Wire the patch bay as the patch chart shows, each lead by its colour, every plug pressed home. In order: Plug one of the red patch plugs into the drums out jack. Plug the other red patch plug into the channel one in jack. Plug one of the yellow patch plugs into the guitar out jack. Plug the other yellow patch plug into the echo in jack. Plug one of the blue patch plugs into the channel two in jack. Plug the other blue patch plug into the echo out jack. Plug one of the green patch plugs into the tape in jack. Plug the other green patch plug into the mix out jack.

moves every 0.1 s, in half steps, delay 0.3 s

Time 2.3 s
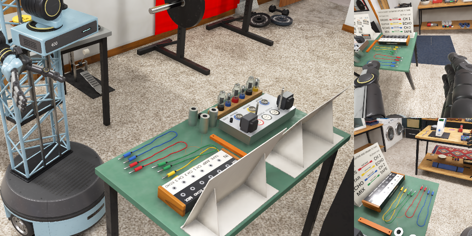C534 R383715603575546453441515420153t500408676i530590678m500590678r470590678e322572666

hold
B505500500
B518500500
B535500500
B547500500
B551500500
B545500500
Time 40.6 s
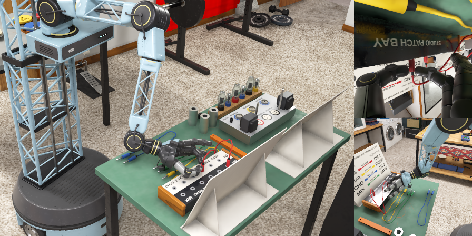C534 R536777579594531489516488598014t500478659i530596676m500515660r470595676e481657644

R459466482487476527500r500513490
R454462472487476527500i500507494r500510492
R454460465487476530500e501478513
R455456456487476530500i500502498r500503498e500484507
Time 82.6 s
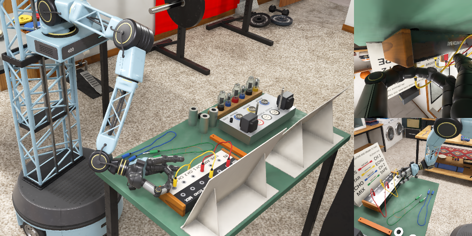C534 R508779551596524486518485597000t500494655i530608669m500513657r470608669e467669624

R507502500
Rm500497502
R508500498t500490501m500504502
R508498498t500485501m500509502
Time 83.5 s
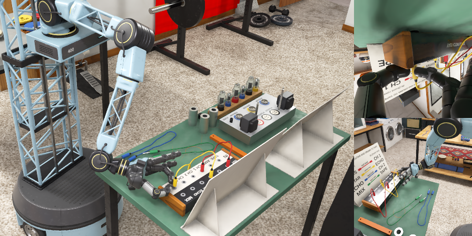C534 R508779551596525486518484597011t500480658i530624657m500514657r470625657e467668625

R500482500
R502488501
R500494500m500498500
hold
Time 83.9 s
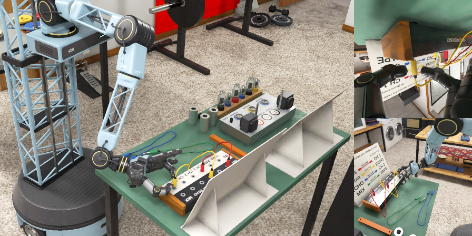C534 R509776551596526486518484597028t500476657i530624657m500526661r470625657e468665625

hold
hold
R505498503
R511498505499500497500
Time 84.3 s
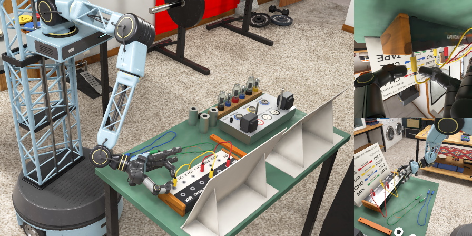C534 R509774551596526486518484597024t500476658i530624657m500522660r470625657e468664626

R516496508
R514498507501502496500t500501500m500498500
R509496504499502497500t500504500m500495500
R503498502m500495500
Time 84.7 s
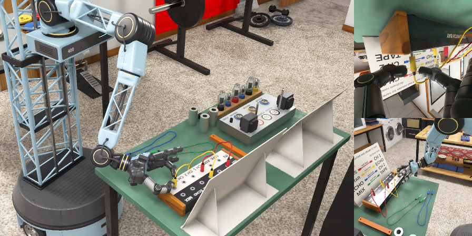C534 R510774552596525486518484597024t500476658i530624657m500522660r470625657e468664626

Rt500504500m500495500
R500498500t500504500m500495500
Rt500498500m500495500
Rm500495500
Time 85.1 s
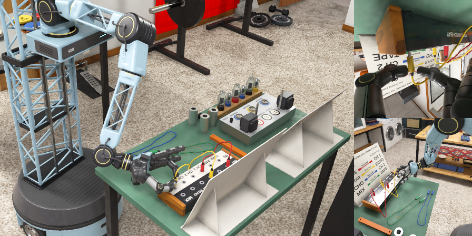C534 R512773553596523485519484597017t500478658i530624657m500518660r470625657e468664626

Rt500499500m500499500
Rt500507497i500497502m500490494r500498502
Rt500515493i500494505m500481487r500495505
Rt500519489i500493506m500474481r500491508
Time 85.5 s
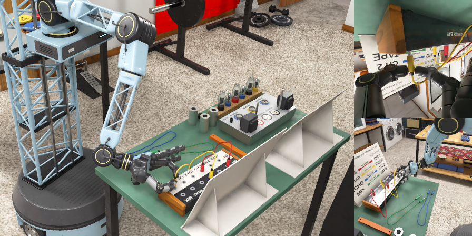C534 R512773553596523485519484597012t500478658i530624657m500513661r470625657e468664626

Rt500517490i500492506m500476483r500491507
Rt500517490i500492506m500475483r500492506
Rt500517491i500492506r500492506
Ri500492505r500492505
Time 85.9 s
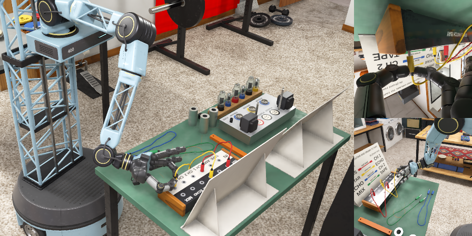C534 R512773553596523485519484597007t500481657i530619662m500511658r470619662e468663627

Ri500492505r500492505
Ri500492505
Ri500492505m500474483r500494504
Ri500492504r500494503
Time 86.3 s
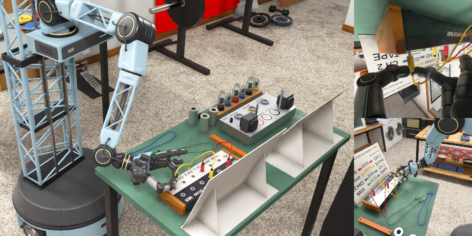C534 R512773553596523485519484597007t500482657i530609669m500511659r470609670e468663626

hold
R500504500
R502514501i500496501r500497501
R502520501r500496502
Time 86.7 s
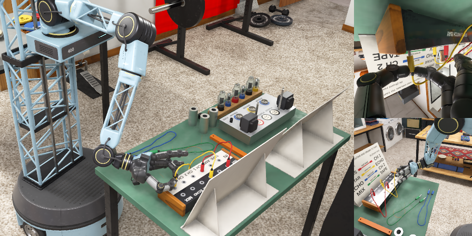C534 R512773553596523485519484597007t500482657i530599675m500511659r470601674e468663626

R502524501
R502526501
R502526501
R501522503502500501500
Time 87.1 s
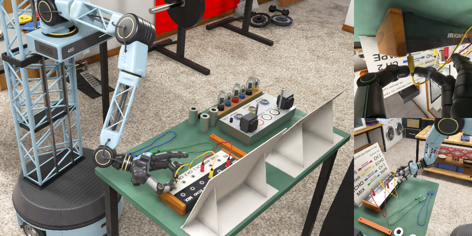C534 R512774552596523485519485597007t500482657i530594676m500512659r470597675e468665626

R501520503502498504500
R501522503
R501522503502500504500
hold
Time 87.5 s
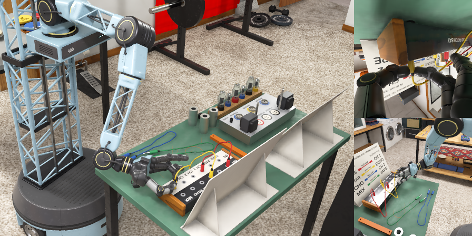C534 R512777552596524485519485597007t500482657i530594676m500512659r470596676e468667626

hold
R501512503t500513493m500480488r500499500
R502504501t500504498m500492497
R502504501t500499500m500499500r500501500
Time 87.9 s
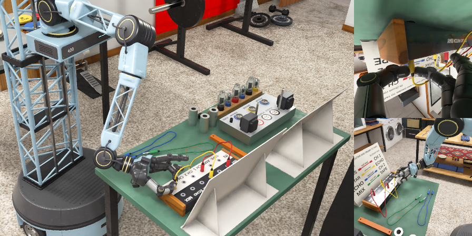C534 R512777552596526486519485597007t500482657i530594676m500512659r470596676e469666626

Rm500499500r500501500
Rt500499500m500500499
R500502500499498502500m500500499
R487492501493490510500t500498500i500502499m500503500r500501499
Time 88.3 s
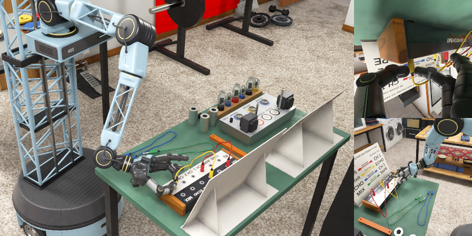C534 R512777552595526486519484597009t500480657i530594676m500513659r470596676e469665627

R473484501490482519500t500494501i500511495m500508500r500510494
R461474498488478526500t500493501i500520489m500509501r500517490
R458470494487476527500t500496500m500506500r500517490
R458466487486474529500t500499500i500516490m500502500r500516489
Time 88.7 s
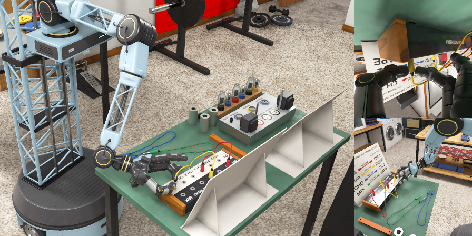C534 R510776553595530489515488598013t500479657i530595676m500515659r470596676e469665627

R457464481486474529500t500502500i500512492r500513490e510486514
R457462471486476529500i500510492r500510492
R457462464487476527500
R456458454487476527500i500504496
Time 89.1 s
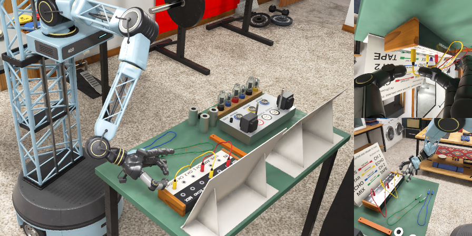C534 R502771551589547501500499600025t500474658i530617663m500522660r470616664e471661630

R456460451487478527500i500505496
R470474466491486518500r500501499
R489490488497494508500
Ri500501499
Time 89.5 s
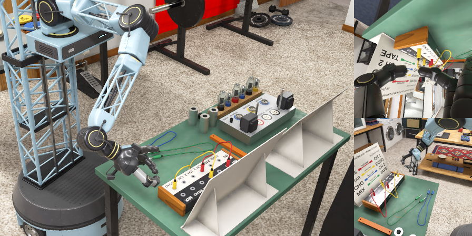C534 R493763544577563509483507598023t500476658i530621660m500522660r470624658e471658630

hold
R500500500
hold
hold
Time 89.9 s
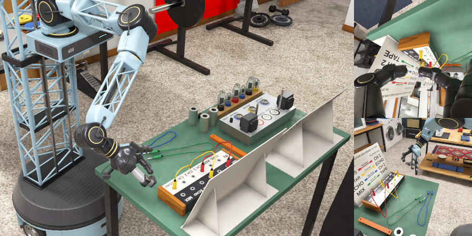C534 R490761541573567511478508597023t500476658i530625657m500522660r470624657e470658629

R501500498
R499500497
hold
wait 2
R485498531497492512500
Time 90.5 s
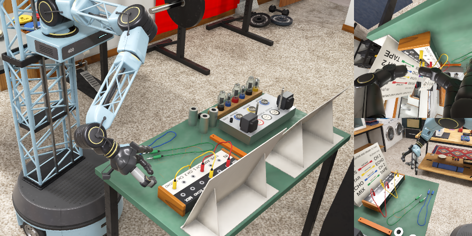C534 R490761540573567511478508597023t500476658i530625657m500522660r470624657e470658629

R468498563495482526500
R468502592492478533500e562488580
R474512600493476536500e570500594
R479520604495476537500
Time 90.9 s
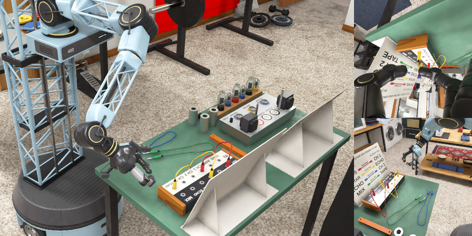C534 R488761544570571512474508596023t500476658i530625657m500522660r470624657e471658630

R481520605495476537500
R481522605495476537500
R482524606495476537500
R484526604495476537500e557532624
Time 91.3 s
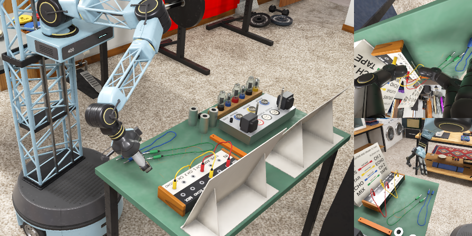C534 R482764563549585517458506591023t500476658i530625657m500522660r470624657e483657647

R486526604492476538500
R486532604493476539500
R487536602495476537500
R485540598495476537500
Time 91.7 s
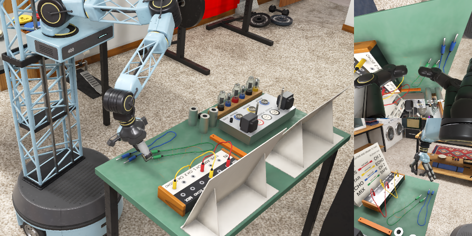C534 R477769584525595518444498583023t500476658i530625657m500522660r470624657e494659669

R489544593493478536500e521562631
R490548577493480532500e513570614
R493550553495484526500
R495534526499490516500
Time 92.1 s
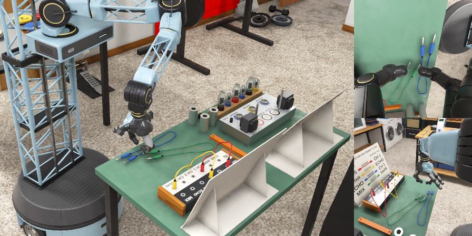C534 R474776603498599515433487573023t500476658i530625657m500522660r470624657e502668695

R498514511500496507500
hold
hold
hold
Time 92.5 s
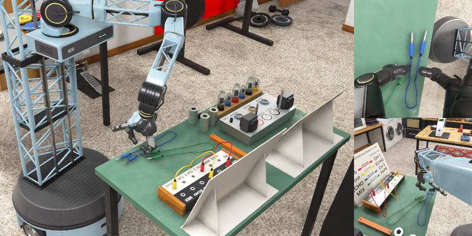C534 R472784613482598512429479567023t500476658i530625657m500522660r470624657e503679712

R492512490
R483528482
R482542481500498500500
R487544487
R492540497
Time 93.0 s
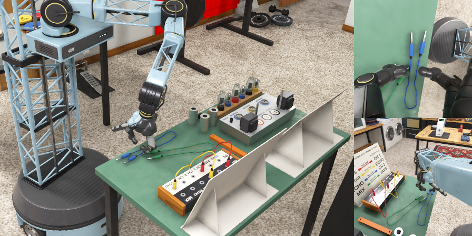C534 R472785613482598511429479567023t500476658i530625657m500522660r470624657e503680712

R497532498e498526499
R501524498e499520502
R500518500
R503512495498500499500
